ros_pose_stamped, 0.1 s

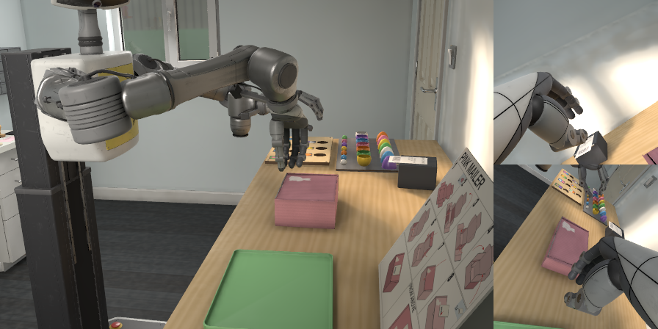R 618 -246 1041, -2 -7 -100, 25 96 -8, 22, tips 15 32 134, 25 69 135, 7 70 135, -11 70 131. L 655 146 1058, 76 -4 -64, -64 5 -77, 27, tips 15 -29 134, 24 -72 136, 6 -72 135, -11 -73 131. Base. Camera 753 -1314 1347, -19 94 -28, 98 19 -3
right_pose: {position: {x: 0.6185, y: -0.2456, z: 1.0409}, orientation: {x: -0.127, y: -0.991, z: 0.037, w: 0.006}}
right_gripper: {position: 0.0218}
right_thumb: {thumb_x: 0.0155, thumb_y: 0.0316, thumb_z: 0.1339}
right_index: {index_x: 0.0248, index_y: 0.0695, index_z: 0.1353}
right_middle: {middle_x: 0.0065, middle_y: 0.0696, middle_z: 0.1350}
right_ring: {ring_x: -0.0112, ring_y: 0.0702, ring_z: 0.1313}
left_pose: {position: {x: 0.6548, y: 0.1462, z: 1.0577}, orientation: {x: -0.618, y: 0.663, z: -0.305, w: 0.291}}
left_gripper: {position: 0.0266}
left_thumb: {thumb_x: 0.0151, thumb_y: -0.0293, thumb_z: 0.1342}
left_index: {index_x: 0.0245, index_y: -0.0721, index_z: 0.1358}
left_middle: {middle_x: 0.0064, middle_y: -0.0722, middle_z: 0.1350}
left_ring: {ring_x: -0.0109, ring_y: -0.0730, ring_z: 0.1315}
base: {forward: 0.0000, left: 0.0000, turn_left: 0.000}

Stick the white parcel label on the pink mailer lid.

right_pose: {position: {x: 0.6187, y: -0.2369, z: 1.0426}, orientation: {x: -0.127, y: -0.991, z: 0.044, w: 0.006}}
right_thumb: {thumb_x: 0.0156, thumb_y: 0.0315, thumb_z: 0.1339}
right_index: {index_x: 0.0248, index_y: 0.0693, index_z: 0.1353}
right_middle: {middle_x: 0.0066, middle_y: 0.0690, middle_z: 0.1355}
left_pose: {position: {x: 0.6548, y: 0.1541, z: 1.0565}, orientation: {x: -0.619, y: 0.662, z: -0.307, w: 0.289}}
left_thumb: {thumb_x: 0.0153, thumb_y: -0.0294, thumb_z: 0.1338}
left_index: {index_x: 0.0245, index_y: -0.0720, index_z: 0.1358}
left_middle: {middle_x: 0.0064, middle_y: -0.0724, middle_z: 0.1351}
left_ring: {ring_x: -0.0109, ring_y: -0.0729, ring_z: 0.1315}
base: {forward: 0.0000, left: 0.0385, turn_left: 0.003}
